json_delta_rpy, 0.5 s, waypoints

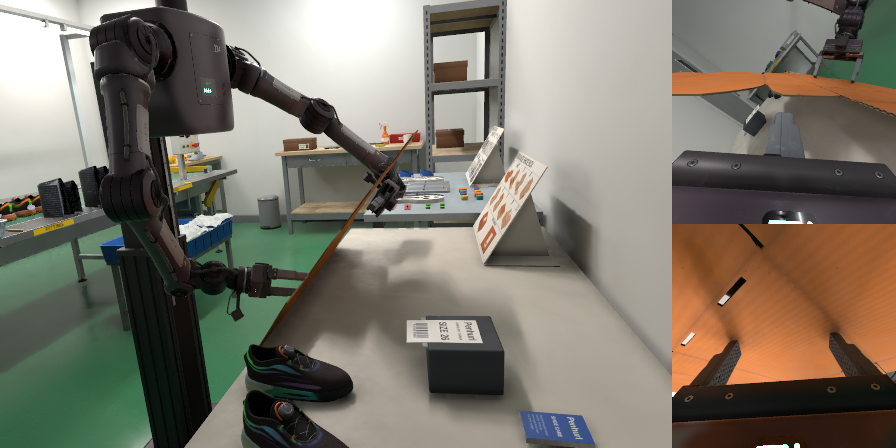R 315 -40 817, 89 40 -22, -44 63 -64, 104. L 472 239 957, -19 -98 -7, -58 17 -80, 0. Base. Camera 674 -1042 1224, -24 94 -23, 97 23 -7

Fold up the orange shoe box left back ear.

{"right": {"position": {"x": 10.6, "y": -1.6, "z": -6.0}, "rotation": {"roll": -0.8, "pitch": 0.3, "yaw": -0.7}, "grip": 0.95}, "left": {"position": {"x": 3.8, "y": -60.7, "z": 0.0}, "rotation": {"roll": -0.1, "pitch": 0.1, "yaw": 0.5}}, "base": {"forward": 0.3, "left": -0.2, "turn_left": 0.0}}
